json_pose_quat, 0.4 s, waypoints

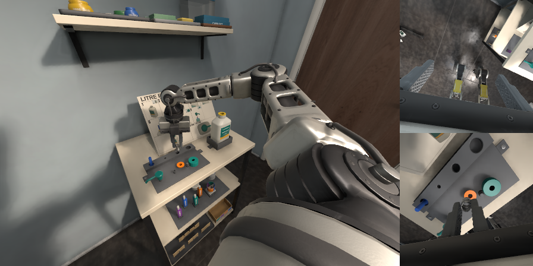R 459 -339 117, 0 0 -100, -69 -72 0, 18. L 477 139 333, 0 0 -100, 0 -100 0, 110. Base. Head -49 34. Camera 98 -67 469, 55 -63 -55, -76 -66 0
{"right": {"position": [0.459, -0.339, 0.117], "rotation": [0.001, -0.929, 0.371, -0.002], "gripper": 0.018}, "left": {"position": [0.477, 0.139, 0.333], "rotation": [0.000, -1.000, 0.000, -0.001], "gripper": 0.110}, "base": [0.000, 0.000, 0.000], "head": [-0.856, 0.588]}

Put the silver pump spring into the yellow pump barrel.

{"right": {"position": [0.434, -0.474, 0.192], "rotation": [-0.001, -0.928, 0.372, -0.001], "gripper": 0.015}, "head": [-0.855, 0.588]}
